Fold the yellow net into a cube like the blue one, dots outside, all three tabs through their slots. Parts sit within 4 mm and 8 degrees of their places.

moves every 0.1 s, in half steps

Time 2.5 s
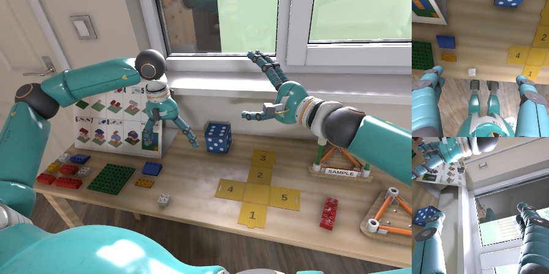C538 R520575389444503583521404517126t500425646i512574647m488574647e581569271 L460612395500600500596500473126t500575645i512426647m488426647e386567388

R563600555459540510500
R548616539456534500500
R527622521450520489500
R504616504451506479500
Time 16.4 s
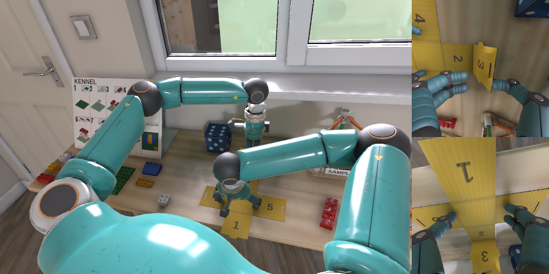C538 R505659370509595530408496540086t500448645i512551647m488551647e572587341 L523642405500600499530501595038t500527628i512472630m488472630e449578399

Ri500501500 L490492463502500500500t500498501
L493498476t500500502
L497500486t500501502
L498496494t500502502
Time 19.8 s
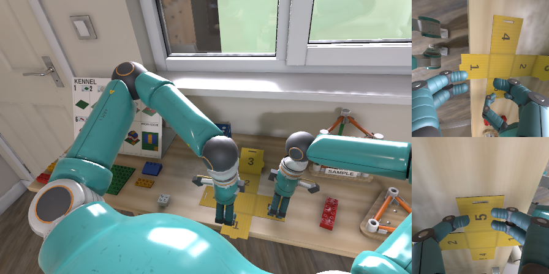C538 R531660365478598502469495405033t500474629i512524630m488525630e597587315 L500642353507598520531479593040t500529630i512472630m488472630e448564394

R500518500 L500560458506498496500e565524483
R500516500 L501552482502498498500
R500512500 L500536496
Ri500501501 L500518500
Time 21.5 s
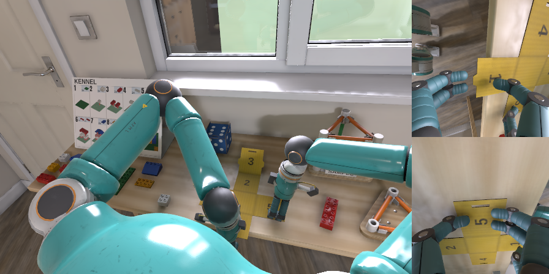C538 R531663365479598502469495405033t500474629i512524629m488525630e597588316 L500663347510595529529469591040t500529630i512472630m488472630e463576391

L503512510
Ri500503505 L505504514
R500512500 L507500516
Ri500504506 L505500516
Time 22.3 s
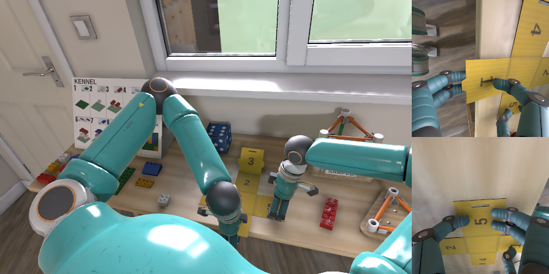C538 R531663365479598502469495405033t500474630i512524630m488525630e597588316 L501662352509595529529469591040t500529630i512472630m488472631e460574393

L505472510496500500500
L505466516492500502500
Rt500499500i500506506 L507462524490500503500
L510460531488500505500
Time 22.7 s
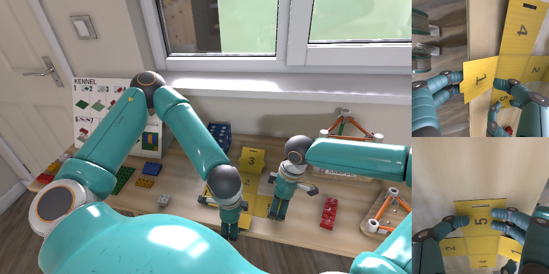C538 R531663365479598502469495405034t500474630i512524630m488525630e597588316 L502655355508597525530474592040t500529630i512472630m488471631e453570395

L514460539486500505500e453476510
L516464547486500505500
Rt500501500i500507506 L517472553486500505500
R500514500 L519482561484500505500
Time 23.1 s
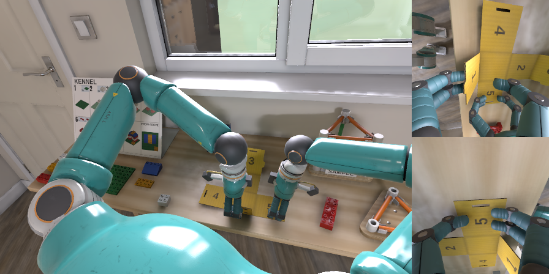C538 R531663365479598502469495405034t500473630i512525630m488525630e597588316 L505647365504599514530486594040t500529630i512472631m488472631e444567397

L521494565484500505500m500501500
L520508567484500505500
L521520563488500503500
L519530557492500502500
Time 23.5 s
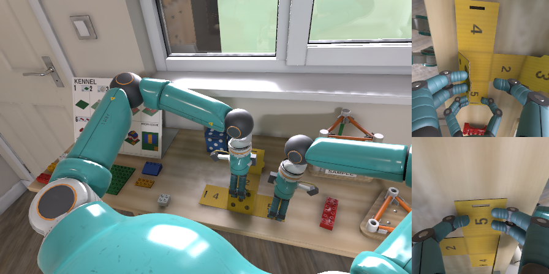C538 R531663366479598502469495405034t500474630i512525630m488525630e597588316 L510647378501600502531498595041t500529630i512472631m488472631e440573400

L516536547
L512540539
Ri500507505 L510540529
L507536520500500500500
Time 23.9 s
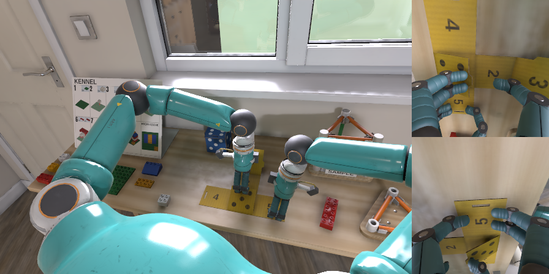C538 R531663366479598502469495405034t500474630i512525630m488525630e597588316 L513656387500600500531500595041t500529630i512472631m488472631e441579401

L503530514
L502524508
Ri500507506 L502516504
L502512504
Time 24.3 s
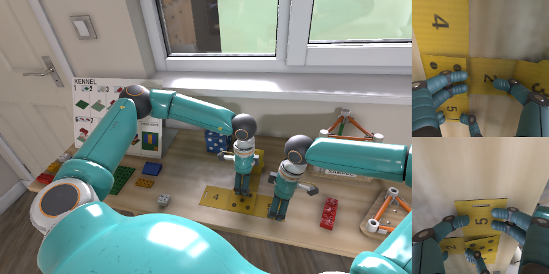C538 R531663366479598502469495405034t500474630i512525630m488525630e597588316 L513660389500600500531500595040t500529630i512472630m488472630e442582401

Lm500500501
hold
Li500500502
Ri500508506
Lm500500502
L502502504
L504486508i500501503e502482498
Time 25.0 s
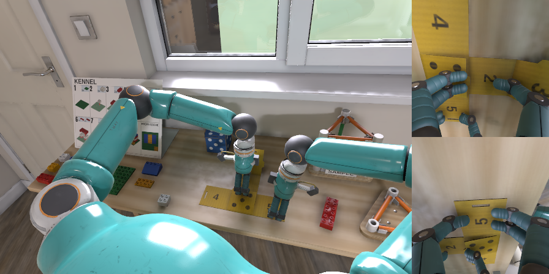C538 R531663366479598502469495405034t500474630i512525630m488525630e597588316 L513659389500600499531501595041t500529630i512471630m488471630e442582401

L505464516m500501502
Ri500508506 L507438526i500501500m500501500
L506428546i500500499
L504436570m500500499
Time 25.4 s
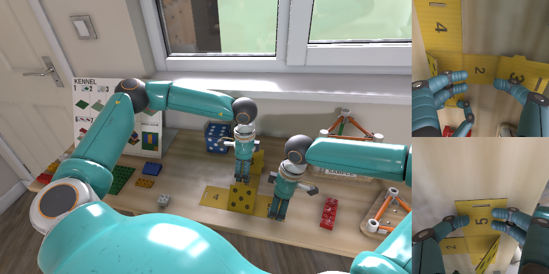C538 R531663366479598502469495405034t500474630i512525630m488525630e597588316 L514648395500600500531500595040t500529630i512472632m488472631e441576400

L505452586
L507474591
L510506581
L511542561
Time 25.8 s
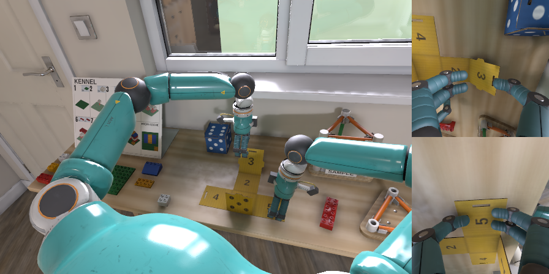C538 R531663366479598502469495405034t500474630i512525630m488525630e597588316 L516642413501600499531501595041t500529630i512472631m488472631e442576400

L512554541
L509544526502500500500
L505526514
L502512506
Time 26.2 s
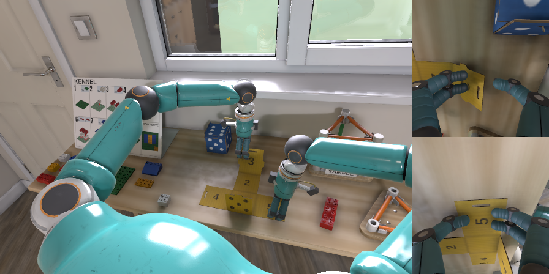C538 R531663366479598502469495405034t500474630i512526630m488525630e597588316 L517651420500600499531500595041t500529630i512472631m488472631e446583400

hold
hold
L499512490
L495520480
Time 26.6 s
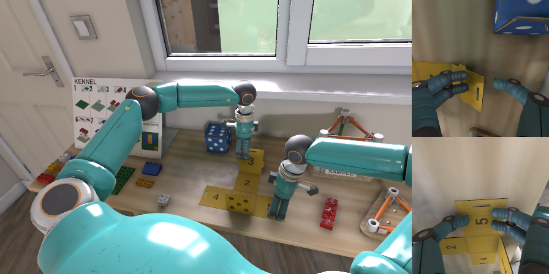C538 R531663366479598502469495405034t500474630i512526630m488525630e597588316 L517652419500600500531500595041t500529630i512472631m488472631e446583400

L492514472
L490500465
L492482468
L492466470
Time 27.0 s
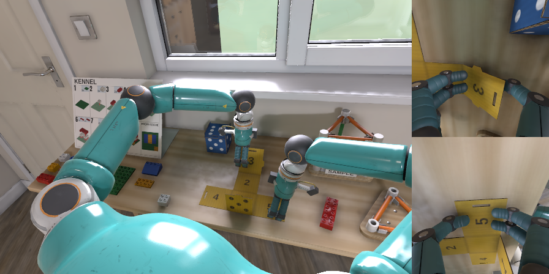C538 R531663366479598502469495405034t500474630i512526630m488525630e597588316 L515652412500600500531500595041t500529630i512472631m488472631e442581401

L490456465
Ri500507507 L486456457e480464497
L483456449498500502500e478460495
L481460443494500502500
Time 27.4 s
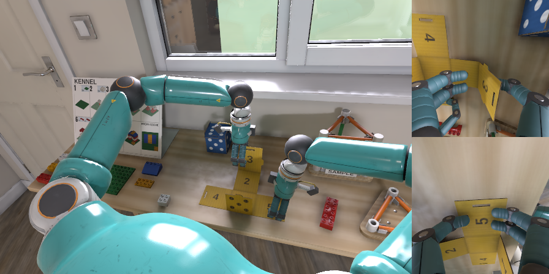C538 R531663366479598502469495405034t500474630i512525631m488525630e597588316 L512643403500600500531500595041t500529630i512472631m488472631e438574400

L479464439490500503500
L479466439486500505500
L479474437480500507500
Ri500508506 L480480433474500509500
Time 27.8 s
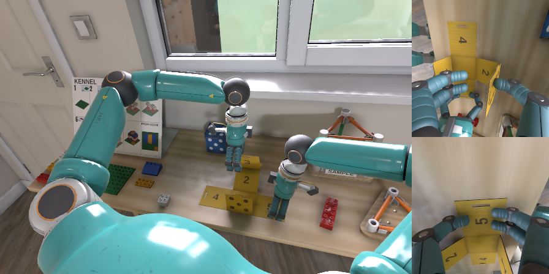C538 R531663366479598502469495405034t500474630i512525631m488525630e597588316 L507635388497599490531510594041t500530630i512472631m488472631e435570400

L478488431471500510500
L478498433472500508500
L479512437474500509500t500499499
L481522443478500507500
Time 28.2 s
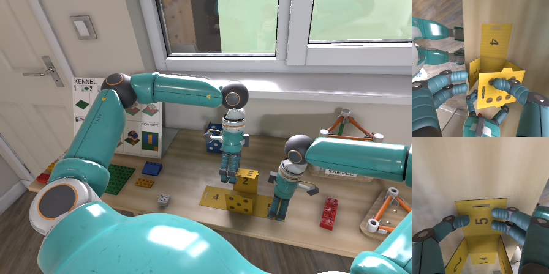C538 R531663366479598502469495405034t500474630i512525631m488525630e597588316 L502634373490595470530531590040t500529629i512472631m488472631e434573401

L484522455486500505500
L490518469
L495512486
hold
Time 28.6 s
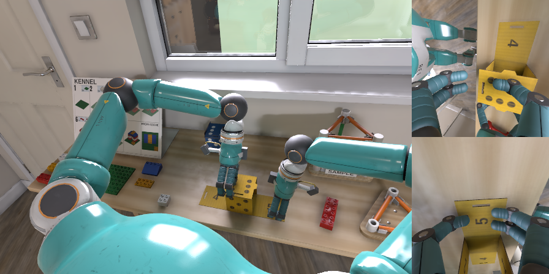C538 R531663366479598502469495405034t500474630i512525631m488525630e597588316 L500638365488593464529537588040t500529629i512472631m488472631e434575401

Ri500508505 Lt500500501
hold
hold
Lt500501501
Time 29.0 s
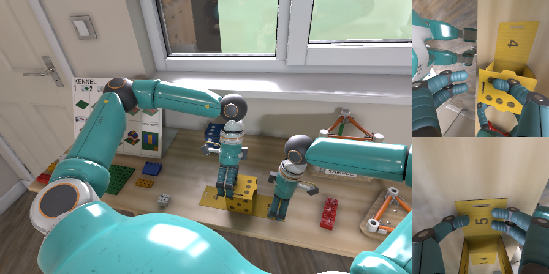C538 R531663366479598502469495405034t500474630i512526630m488525630e597588316 L499638366488593464529537588039t500528629i512472631m488472631e434575401

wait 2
Lt500501500
hold
Ri500507506
hold
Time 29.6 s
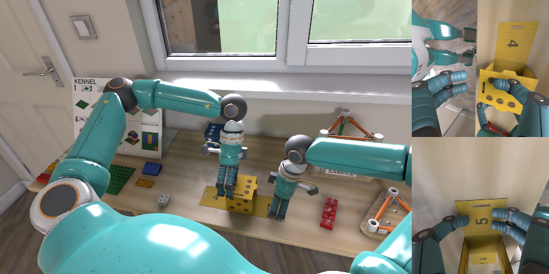C538 R531663366479598502469495405034t500474630i512526630m488525630e597588316 L499638366488593465529537588040t500529630i512472631m488472631e434575401

hold
R500514498 L500500502
L500498502
L500498500
hold
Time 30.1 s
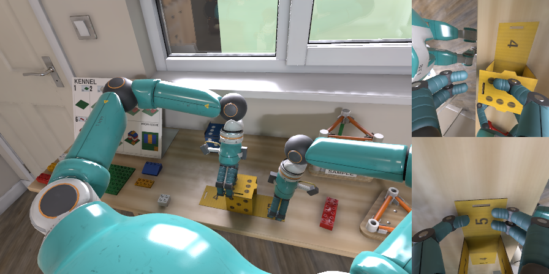C538 R531663366479598502469495405034t500474630i512525630m488525630e597588316 L499638366488593464529537588041t500529630i512472631m488472631e433575401

L502502500e502494498
L502504500t500500499
L500506500
L500506500
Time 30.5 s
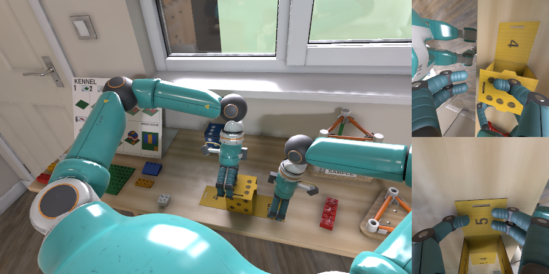C538 R531663366479598502469495405034t500474630i512525630m488525630e597588316 L499638365488593464529537588040t500529629i512472631m488472631e434575401

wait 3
Lt500500501
hold
hold
L502506502
L502510502
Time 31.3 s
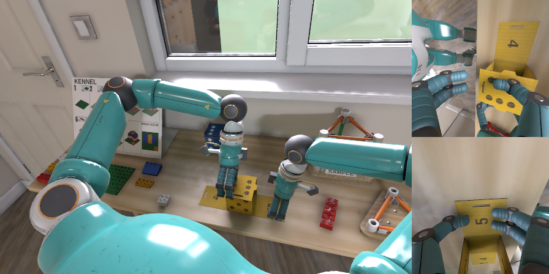C538 R531663366479598502469495405034t500474630i512525630m488525630e597588316 L499639366488593465529537588040t500528629i512472631m488472631e434575401

L500510500t500501501
L500508500t500502501
R500506498 L500502500
R502496498 L500494500
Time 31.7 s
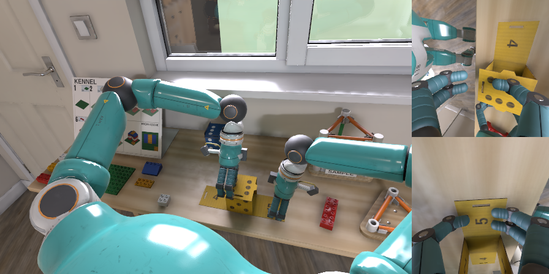C538 R531663366479598502469495405034t500474630i512525631m488525630e597588316 L499639366489593465529536589039t500528629i512472631m488472631e434575401

R514480493e507482484 L500488500t500502501
R525468489i500506503 L500486500
R518476493i500498497 L500490498t500500499
R508492498i500494495 Lt500499500
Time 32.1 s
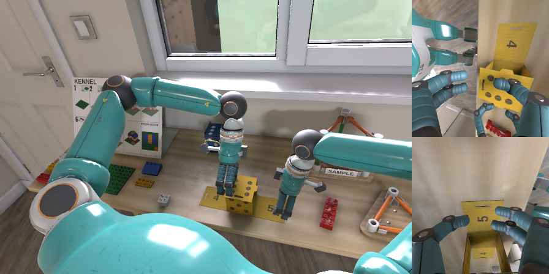C538 R535658364479598502469495405037t500474630i512531635m488525630e599585312 L499636365488593464529537588041t500530630i512472631m488472631e433574401

hold
Ri500496497
R500500500500502500500t500503500i500494499m500496501 L500498502t500496500i500505500m500504500
R500500498498510500500m500495500 L492488504500504498500t500495500m500505500
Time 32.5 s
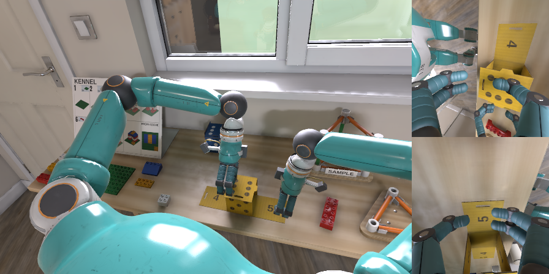C538 R535658364479598502469495405033t500474630i512525631m488524631e599584312 L499636366488593464529538588039t500528630i512473631m488473631e433574401

R500500496496522498500t500504500i500495500m500495500 L483478509502512496500i500505500m500505500
R500498494496538498500i500495500m500496500 L479484519505534490500t500497500i500505500m500505500
R500500494494550498500t500503500 L476498529509560482500i500505500m500505500
R500500492492558498500t500503499i500498500e500490500 L476510531511572481500t500498500i500504500m500505500
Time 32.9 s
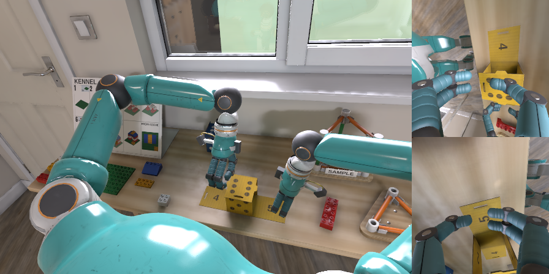C538 R536657363481598504445493417023t500478630i512519631m488519631e599584311 L495633370487595471553531579028t500524630i512479631m488479631e429573401

R500500492492560498500t500502498i500497499m500497499e498484500 L476512533511574481500t500497500
R500498492492560498500t500502500i500499500m500499500 L474510533509574478500t500496500
R502500492492560498500t500502499i500497499m500497499 L474510533509574478500t500499498i500502499m500502499
R500500492492560498500t500500501i500501500m500501500 L474510533511572481500t500495497i500505498m500505498e456502500
